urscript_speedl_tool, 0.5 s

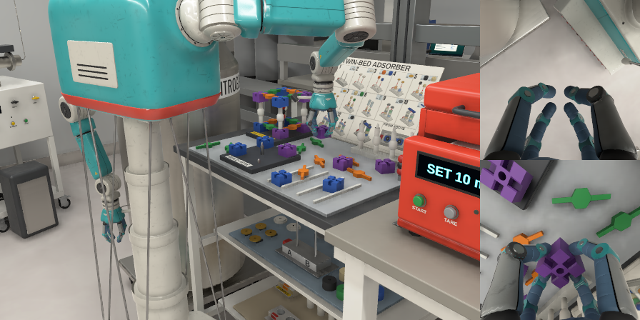R 240 414 1387, 0 100 0, 90 0 44, 34, tips 0 -24 122, 24 0 122, 0 24 122, -24 0 122. L -489 829 1508, 0 100 0, 76 0 -64, 20, tips 0 17 123, 17 0 123, 0 -17 123, -17 0 123. Base. Camera 1361, -1 34 94, 100 4 0

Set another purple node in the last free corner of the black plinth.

speedl(in_tool([0.008, -0.238, -0.005, 0.00, 0.00, -0.17]), a=5) # right
rq_move(216) # right
set_thumb([0.000, -0.002, 0.000]) # right
set_index([0.002, 0.000, 0.000]) # right
set_middle([0.000, 0.002, 0.002]) # right
set_ring([-0.002, 0.000, 0.002]) # right
speedl(in_tool([0.000, 0.000, 0.000, 0.00, 0.00, 0.00]), a=5) # left
rq_move(215) # left
set_thumb([0.000, 0.000, 0.000]) # left
set_index([0.000, 0.000, 0.000]) # left
set_middle([0.000, 0.000, 0.000]) # left
set_ring([0.000, 0.000, 0.000]) # left
set_base([0.000, 0.000, 0.000])
